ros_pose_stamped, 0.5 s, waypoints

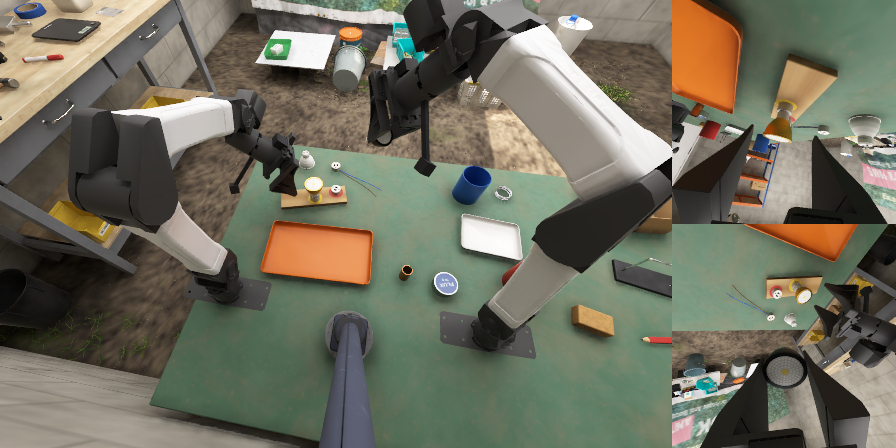R 346 -8 1062, 35 51 -79, -55 79 27, 48. L 342 204 885, 16 -67 -72, 94 33 -10, 75. Camera -93 11 1430, 51 9 -85, 17 -99 0
right_pose: {position: {x: 0.3459, y: -0.0079, z: 1.0622}, orientation: {x: -0.245, y: 0.913, z: 0.212, w: 0.248}}
right_gripper: {position: 0.0481}
left_pose: {position: {x: 0.3417, y: 0.2041, z: 0.8852}, orientation: {x: 0.522, y: 0.767, z: -0.251, w: 0.275}}
left_gripper: {position: 0.0750}

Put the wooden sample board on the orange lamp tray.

right_gripper: {position: 0.0434}
left_pose: {position: {x: 0.3488, y: 0.2134, z: 0.8134}, orientation: {x: 0.557, y: 0.739, z: -0.228, w: 0.302}}
